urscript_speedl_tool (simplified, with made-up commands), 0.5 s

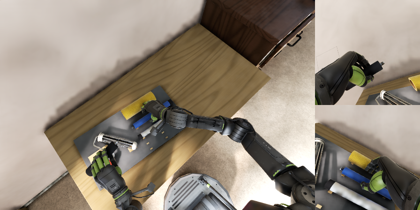R -51 793 271, -27 96 0, -61 -18 77, 38, tips 15 20 124, 21 74 125, 4 74 125, -12 75 122, -27 76 109. L -198 674 70, -41 46 79, 40 87 -30, 27, tips 16 -26 124, 20 -68 125, 4 -67 125, -13 -66 121, -27 -64 109. Base. Camera 1668, 0 92 38, 100 0 0

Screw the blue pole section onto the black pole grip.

right: speedl(in_tool([-0.008, -0.004, 0.039, 0.03, 0.01, 0.03]), a=5)
right: rq_move(154)
right: set_thumb([0.000, 0.000, 0.000])
right: set_index([0.000, 0.000, 0.000])
right: set_middle([0.000, 0.000, 0.000])
right: set_ring([0.000, 0.000, 0.000])
right: set_little([0.000, 0.000, 0.000])
left: speedl(in_tool([0.000, 0.000, 0.000, 0.00, 0.00, 0.00]), a=5)
left: rq_move(222)
left: set_thumb([0.000, 0.000, 0.000])
left: set_index([0.000, 0.000, 0.000])
left: set_middle([0.000, 0.000, 0.000])
left: set_ring([0.000, 0.000, 0.000])
left: set_little([0.000, 0.000, 0.000])
set_base([0.000, 0.000, 0.000])
